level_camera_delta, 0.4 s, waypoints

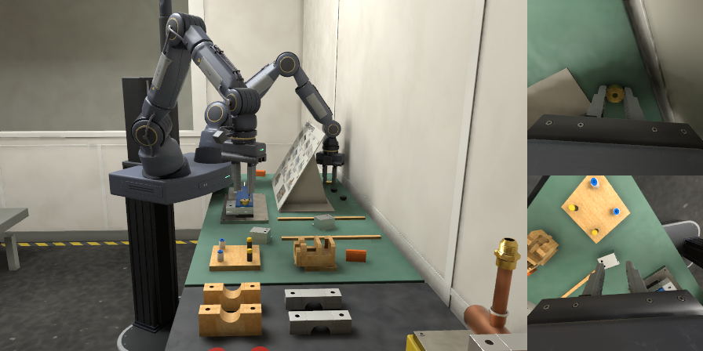R -52 287 1049, 0 100 0, -84 0 55, 34. L 276 434 1681, 0 100 0, 89 0 -47, 27. Base. Camera 449, 0 24 97, 100 0 0

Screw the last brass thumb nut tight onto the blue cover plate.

R500500500 L500450500500502500473 B500500499
